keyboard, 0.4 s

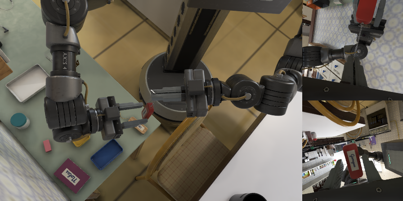R 51 664 226, 93 25 27, -27 0 96, 40. L 79 543 235, -98 21 -2, 2 0 -100, 1. Camera 900, 11 92 37, 99 -12 0

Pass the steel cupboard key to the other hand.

R> a12 r44 w2 k3 e6 j18 L> a2 f20 i1 l7 x1
